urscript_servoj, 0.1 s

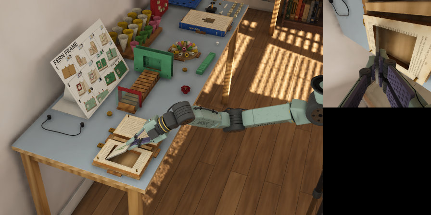R joints -1 60 -47 92 19 -86 -35, 865 374 94, 72 31 -62, -67 10 -74, 4. Torso joints 603. Base. Camera 330 1406 1220, 29 -72 -63, -92 -38 1
servoj([-0.0202, 1.0491, -0.8157, 1.6057, 0.3337, -1.5063, -0.6162])
rq_move(247)
set_torso([0.603])
set_base([0.000, 0.000, 0.0000])

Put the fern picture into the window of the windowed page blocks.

servoj([-0.0152, 1.0580, -0.8286, 1.5878, 0.3532, -1.4980, -0.6675])
rq_move(255)
set_base([0.000, 0.000, -0.0001])
